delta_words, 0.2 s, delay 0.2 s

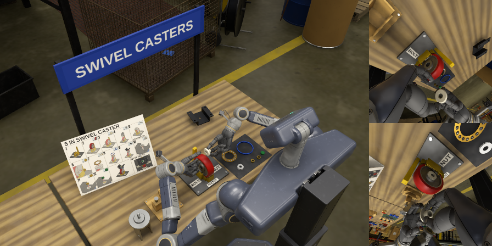R 110 1256 1035, -78 0 -63, 11 98 -14, 13, tips 16 34 124, 24 61 125, 6 62 125, -10 43 56, -22 42 51. L 52 1260 989, 77 0 64, 8 -99 -9, 54, tips 15 -13 124, 24 -81 125, 7 -82 125, -10 -40 66, -22 -40 59. Base. Camera 1472, -1 72 70, 100 1 0

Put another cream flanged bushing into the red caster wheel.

R left 1 down 2 near 1 tipaway 0 close 13t501513495i499493498m501494498r500500500l500500500 L left 2 near 3 tipaway 22 tipleft 18 open 1t500501500i500499500m500499500r500500500l500500500 B500500500
